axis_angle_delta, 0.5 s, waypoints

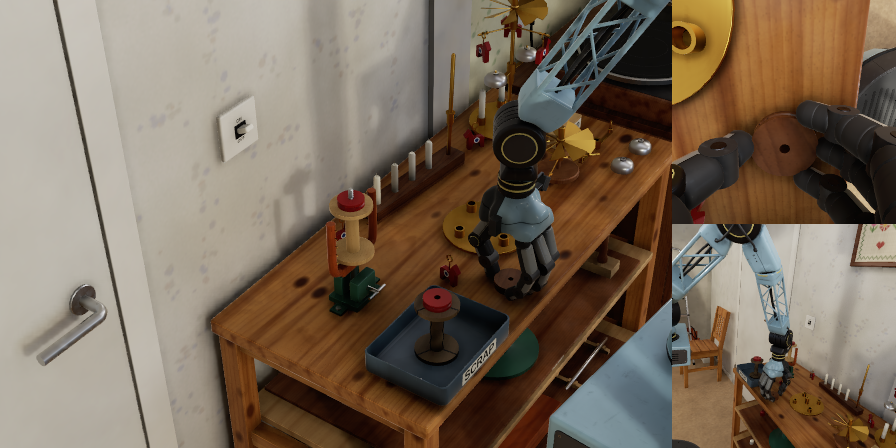R 517 -189 23, 0 0 -100, -100 -4 0, 49, tips 0 -36 175, 30 18 177, 0 36 178, -30 20 178. Camera -301 1046 1223, 57 -57 -59, -73 -68 -4

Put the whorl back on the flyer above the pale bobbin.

position: 0.8 1.1 6.3; rotation: -0.26 -0.97 0.02 0.2; gripper: 3.4; thumb: 0.0 2.5 -0.8; index: 0.0 -1.0 -0.4; middle: 0.0 -1.6 -0.4; ring: 0.0 -1.5 -0.5
